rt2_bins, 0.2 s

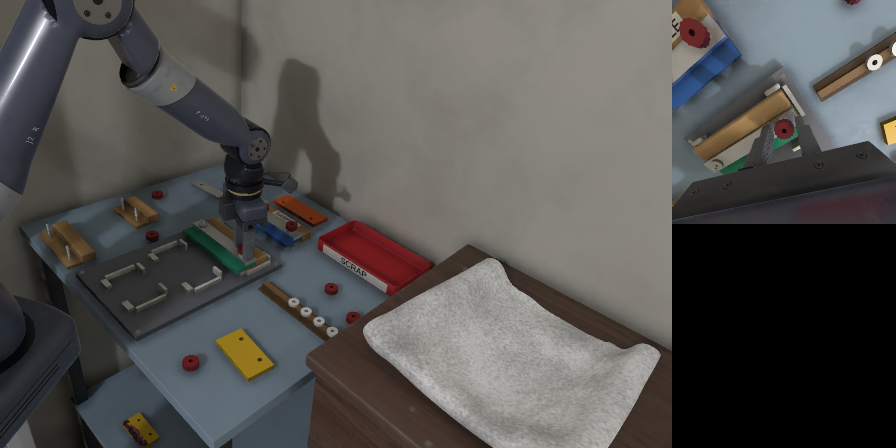R 418 -286 58, 0 0 -100, -77 -63 0, 33. Camera -380 -543 652, 84 9 -53, 17 -98 10

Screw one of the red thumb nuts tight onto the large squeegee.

0 129 128 128 128 128 218 177
